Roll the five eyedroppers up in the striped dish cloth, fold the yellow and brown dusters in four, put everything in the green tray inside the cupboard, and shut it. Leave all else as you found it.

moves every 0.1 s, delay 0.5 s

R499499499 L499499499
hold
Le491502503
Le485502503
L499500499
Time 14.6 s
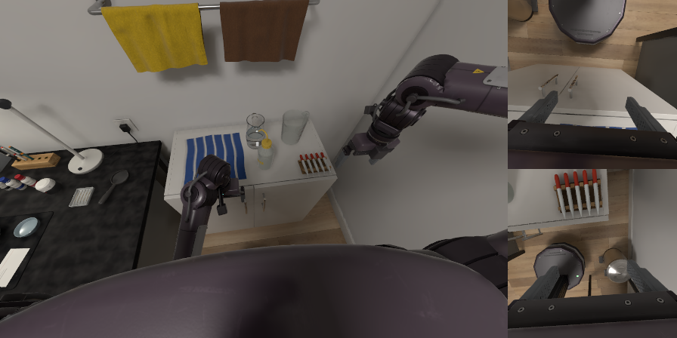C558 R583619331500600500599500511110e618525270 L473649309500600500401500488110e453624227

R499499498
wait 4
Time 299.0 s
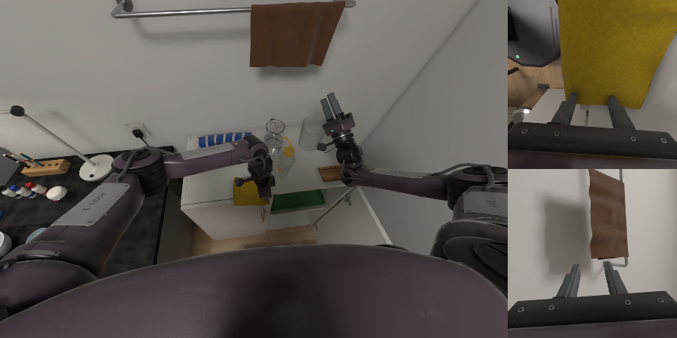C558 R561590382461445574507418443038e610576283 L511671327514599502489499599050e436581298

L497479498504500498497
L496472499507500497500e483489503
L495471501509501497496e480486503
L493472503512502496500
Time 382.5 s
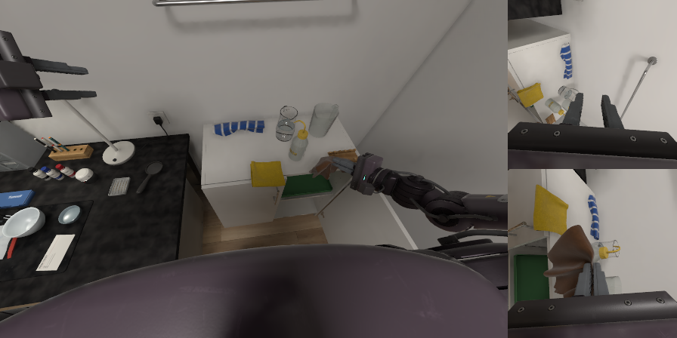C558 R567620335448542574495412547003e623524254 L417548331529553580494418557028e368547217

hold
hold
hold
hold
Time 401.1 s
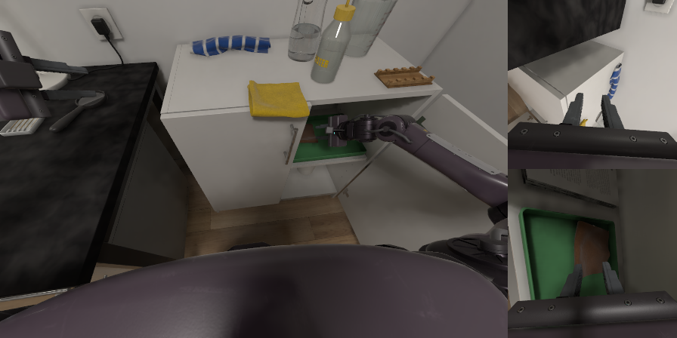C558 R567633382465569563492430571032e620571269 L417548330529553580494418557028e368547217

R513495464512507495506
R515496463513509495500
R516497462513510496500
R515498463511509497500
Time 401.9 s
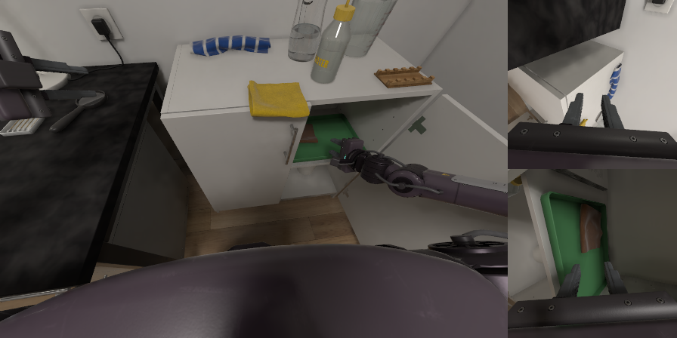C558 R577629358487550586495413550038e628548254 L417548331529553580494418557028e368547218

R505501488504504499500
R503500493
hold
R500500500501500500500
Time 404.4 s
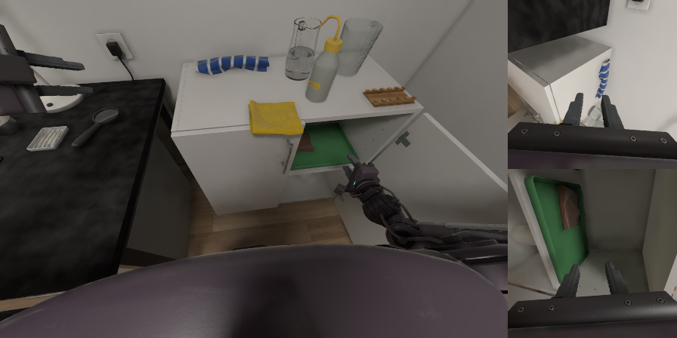C558 R584627340504534594496406534041e628549253 L417546331529553580494418557028e367547219

R500480500e500481500 L500480499e500481501
R500481499e500482500 L500481499e500481501
R500481499e500482500 L500481499e500481501
R500481499e500482500 L500480499e500481501
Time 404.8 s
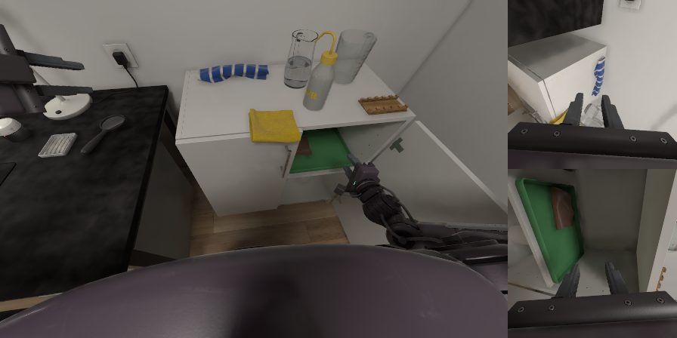C558 R584627340504534594496406534041e628549253 L417546331529553580494418557028e367547219

R500480499e500481500 L500480499e500481501
R500482499e500483500 L500482499e500482500
R500482500e500483500 L500482499e500483501
R500484500e500485500 L500485499e500484500
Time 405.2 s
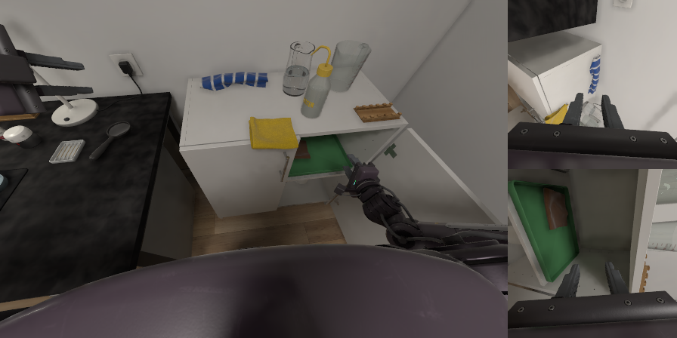C558 R584627340503534594496406534041e628549253 L417546331529553580494418557028e367547219

R500485499e500486500 L500485499e499484501
R500481499e500482500 L500481499e500483502
R500480499e500481500 L501480498e500482501
R500483499e500484500 L500483498e500483500
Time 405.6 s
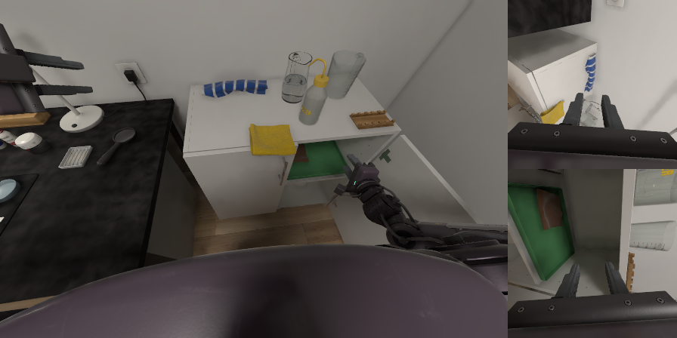C558 R584627340503534594496406534041e628548253 L417545331529553580494418557028e367546219

R500484499e500486500 L500484499e500484500
R500482499e500484500 L500482499e500484502
R500483499e500484500 L500483499e500484502
R500484499e500485500 L500484499e500484501
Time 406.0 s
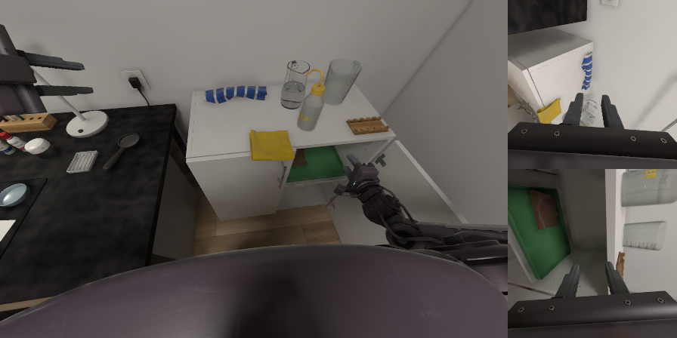C558 R584627340503534594496406534041e628549253 L417545331529553580494418557028e367547219

R500484499e500485500 L500485499e500484500
R500483500e500484500 L500483499e500483501
R500482499e500482500 L500482499e500483502
R500483499e500484500 L500483499e500484502
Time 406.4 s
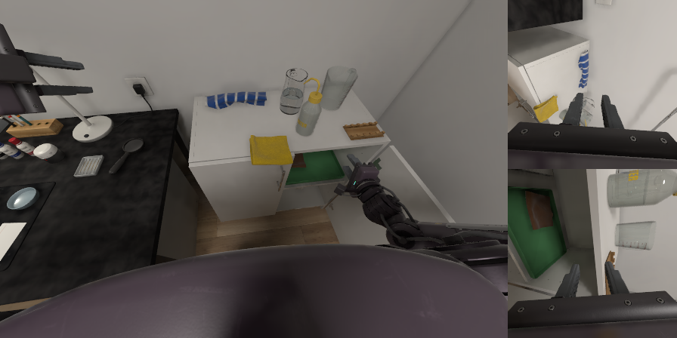C558 R584627340503534594496406534041e628548253 L417545331529553580494418557028e367546219

R500484499e500485500 L500484498e500485501
R500485499e500486500 L500484498e500485500
R500486499e500487500 L500485499e499485501
R500484499e500486500 L500485499e500484501
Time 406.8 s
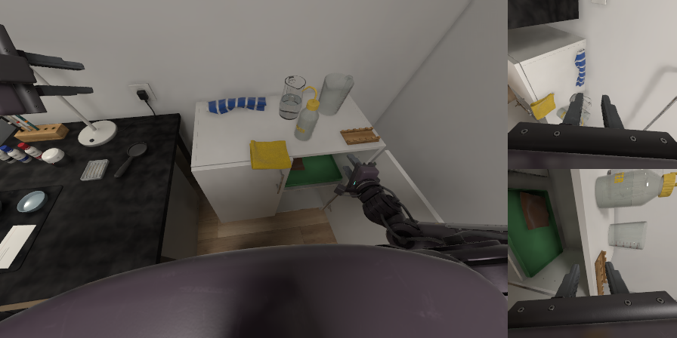C558 R584627340503534594496406534041e628549253 L417545331529553580494418557028e367546219

R500482499e500483500 L500482499e500482501
R500480499e500481500 L500481499e500481501
R500481499e500482500 L500482498e500482501
R500480499e500481500 L500480498e500482502
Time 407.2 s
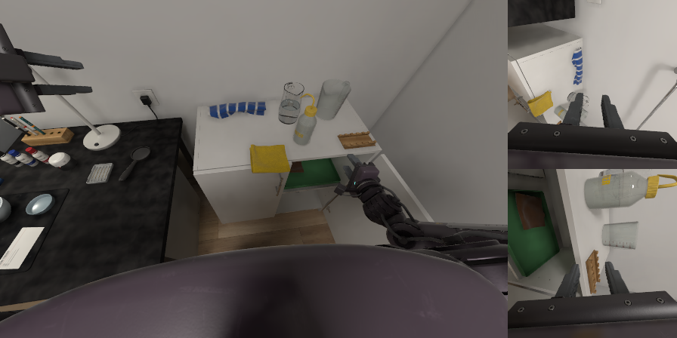C558 R584627339503534594496406534041e628548253 L417545330529553580494418557028e367546219

R500480499e500481500 L500480499e500481502
R500481499e500482500 L501481499e500481501
R500483499e500484500 L500482499e500482500
R500483499e500484500 L500483499e500483501
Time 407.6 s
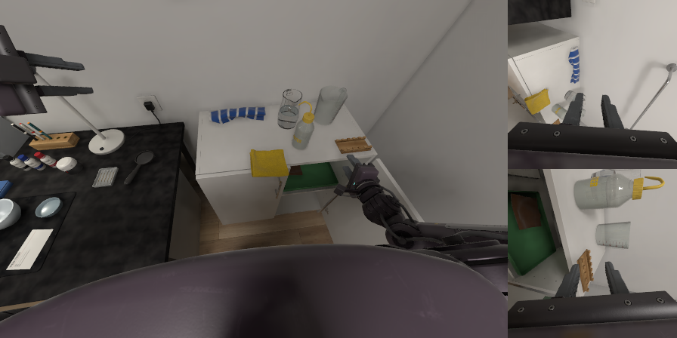C558 R584627339503534594496406534041e628549253 L417546331529553580494418557028e367547219

R500483499e500484500 L500484499e500484501
R500484499e500485500 L500484498e500485501
R500485499e500486500 L500485498e500486501
R500487499e500488500 L500486499e499486501
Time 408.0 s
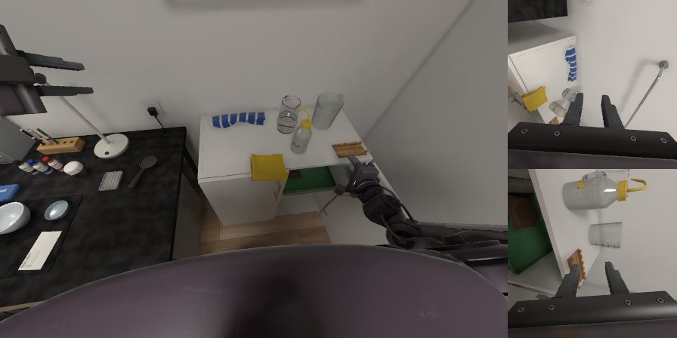C558 R584627339503534594496406534041e628549253 L417546331529553580494418557028e367547219

R501490499e500491501 L500490499e500486498
R500494499e500495501 L500494499e500489497
R500497499
hold
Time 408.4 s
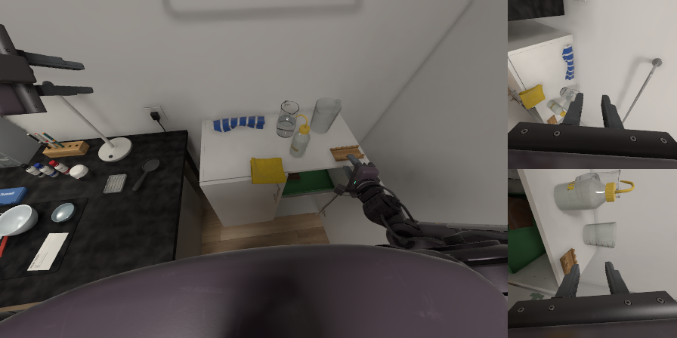C558 R584627339503534594496406534041e628548253 L417545331529553580494418557028e368546218

hold
hold
L500498498
R499499499
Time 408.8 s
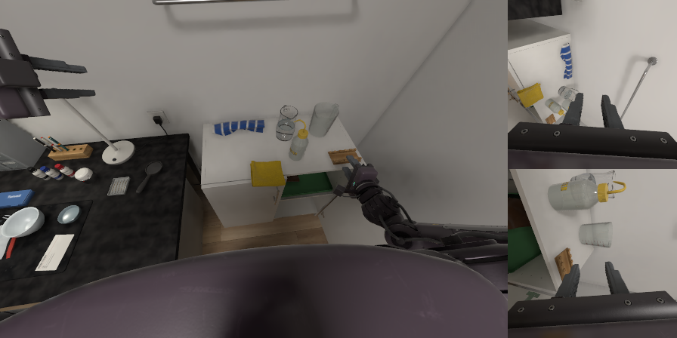C558 R584629339503534594496406534041e628550253 L417547331529553580494418557028e368547217

R493504497501500500500
R484509495502500500500
R475516492504500500500
R468520490505500501500
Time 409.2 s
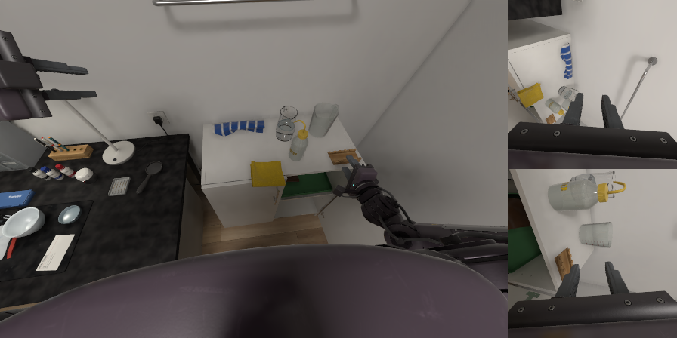C558 R584629340503534594496406534041e628550253 L417548331529553580494418557028e368547217

R464523490505500501500
R461523490505500500503
R460523490505500500500
R460524491505500501500e468554482
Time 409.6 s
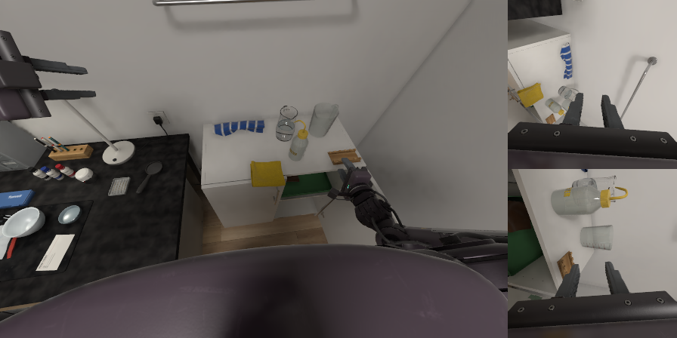C558 R579632338503532595496405532041e628556253 L417547330529553580494418557028e368547217

R460524492506500501500e463552472
R462524492506501501504e458547470
R462524493506502501500e453542473
R462524493505503501505e446538473 L501499499
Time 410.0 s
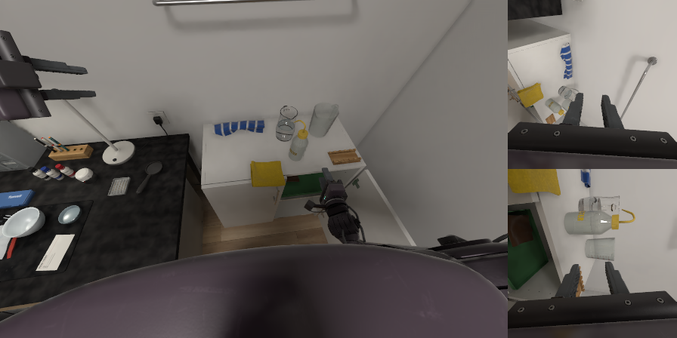C558 R563642334503524597497403524041e621582251 L417547331529553580494418557028e368547217

R462523494505504500500e440532472
R462523494506504500500e435526475
R465522493506504501500e439519486
R468520494505504501500e445514495
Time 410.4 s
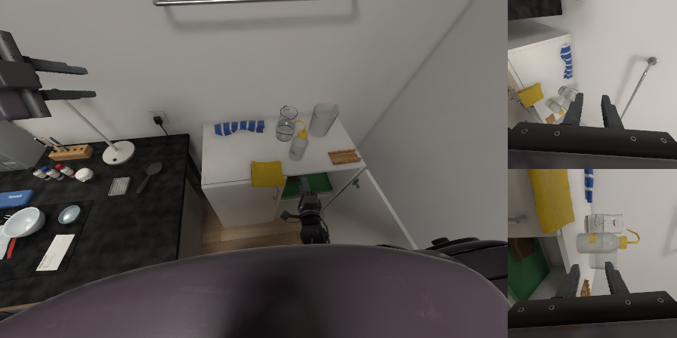C558 R546653332504516599498401516045e605605241 L417548331529553580494418557028e368547217

R473516499504503500500e451509499
R478512503503502500500e459505503
R484509505502501501500
R489506505501501501500
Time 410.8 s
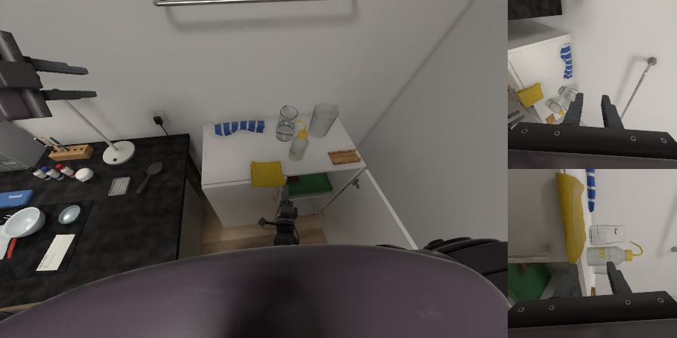C558 R529664329510507599499400507046e579619229 L417548331529553580494418557028e368547218

R495503503
hold
hold
R501499499
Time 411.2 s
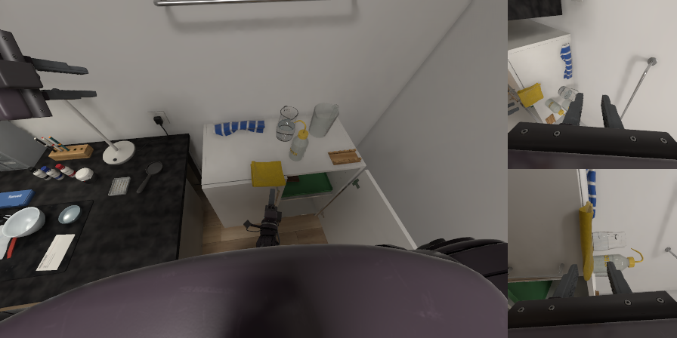C558 R518671329514501599499400501046e558623228 L417548331529553580494418557028e368547218

hold
hold
hold
R502499500
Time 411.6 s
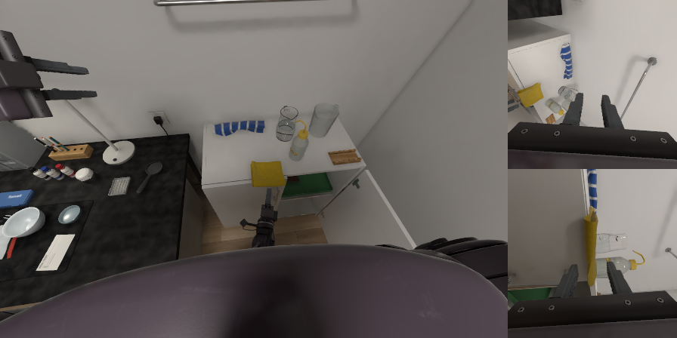C558 R515672331515500599500400500046e552624230 L418548331529553580494418557028e368547218

hold
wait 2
R502500507
R503500516501500500497
R503500518
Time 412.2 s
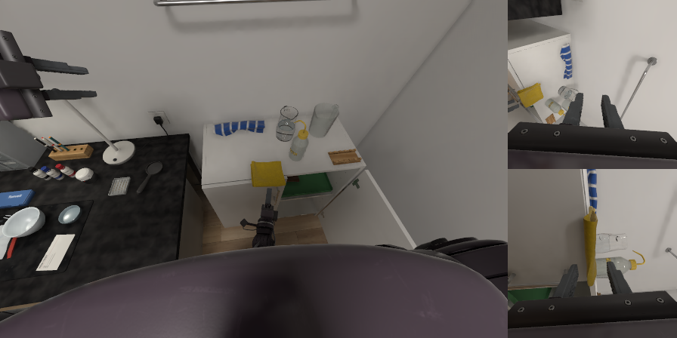C558 R516672331515500599500400500046e552624230 L417548331529553580494418557028e368547218

R502500516
R502499513
R503499511499500500493
R503499510
R502498509500500500493
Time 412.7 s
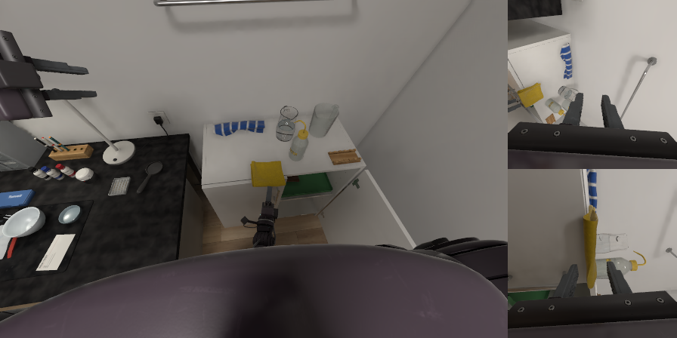C558 R516672334515500599500400500046e552624233 L417548331529553580494418557028e368547218

R501498505
R501498501500500501493
hold
hold
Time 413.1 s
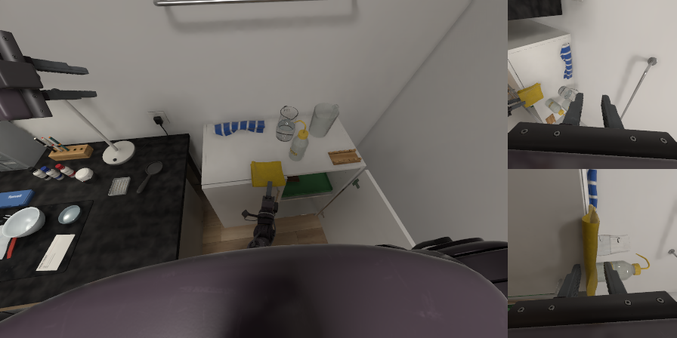C558 R517672340515500599500400500036e551625236 L417548331529553580494418557028e368547217

R501500499500500500493
hold
R500499500500500500494
hold
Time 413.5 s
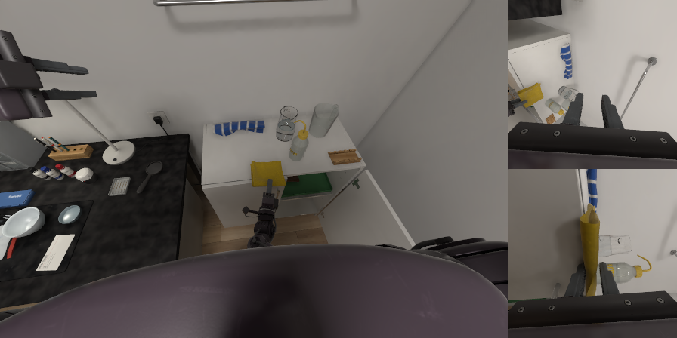C558 R517672343515500599500400500022e551625238 L417548331529553580494418557028e368547217

R501499499501500500497
hold
R501500499500500500500
hold
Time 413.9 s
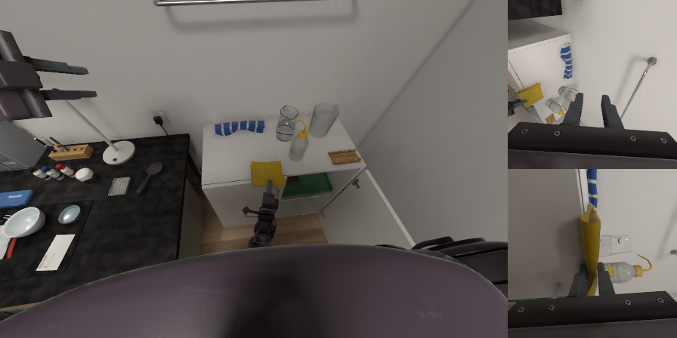C558 R517672343515500599500400500015e551625238 L417548331529553580494418557028e368547218

R501499499500500500497
hold
hold
R501492499497500500500
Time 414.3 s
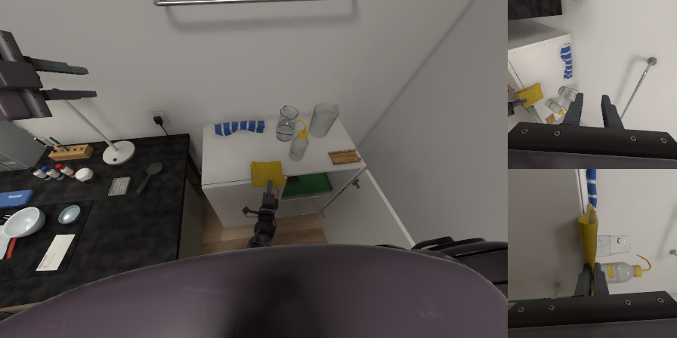C558 R517672343515500599500400500004e551625238 L417548331529553580494418557028e368547217

R501484498494500500500
R502481497493500499500
R502480497493500499500
R501480497492500499500
R501480498491500499500
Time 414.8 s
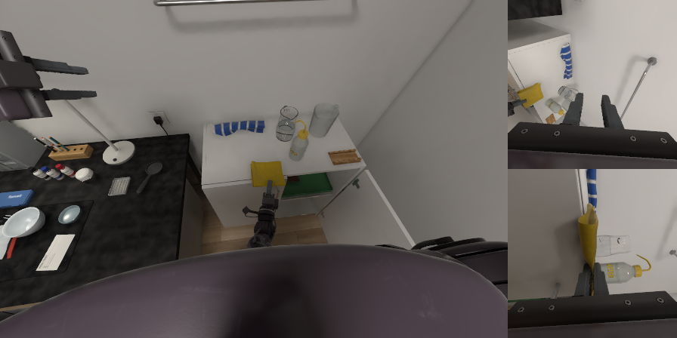C558 R517671343515500599499400501003e553625237 L417548331529553580494418557028e368547217

R501480498490500499500
R501479498490500499500
R501479498490500499500
R502479497490500499500
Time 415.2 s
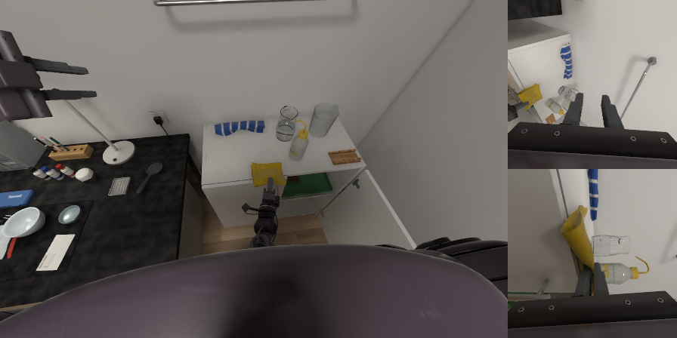C558 R517664342515510598499401510003e559624234 L417548331529553580494418557028e368547218

R504476497491500499500
R505473497492500499500
R507472496492500500500
R508473496492500500500
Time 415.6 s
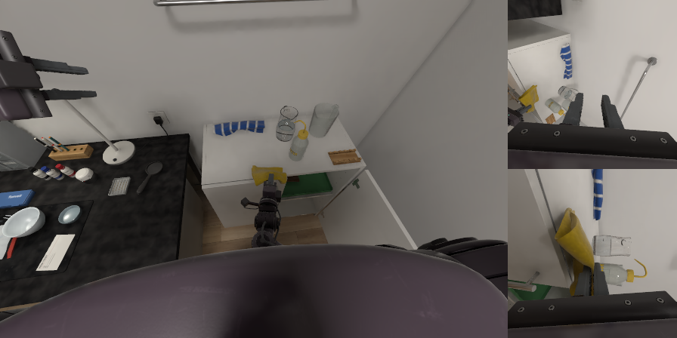C558 R517655342515524596497403525003e564623231 L417548331529553580494418557028e368547217

R512476495493500499500
R518478495494499499500e495499491
R528483495496497499500e511496486
R536486496499496500500e533491488
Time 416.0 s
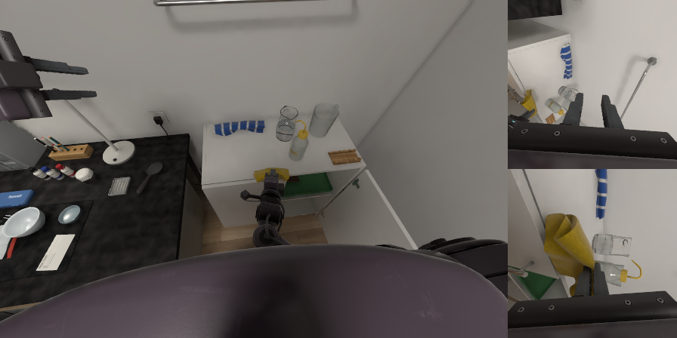C558 R518645341516537591495408539003e565623230 L417548331529553580494418557028e368547217

R540489497501496500500
R541492498500496500500
R540494499500497500500
R540494499500497500500
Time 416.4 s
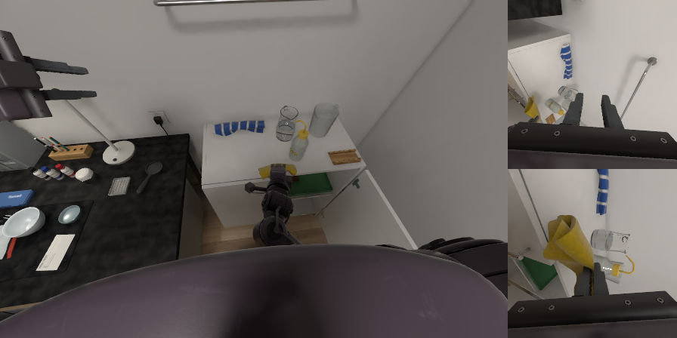C558 R523634339515547587494413549003e563623228 L417548331529553580494418557028e368547217

R540493499500496500500
R541493500500496500500
R541493501
R540493502501501501500
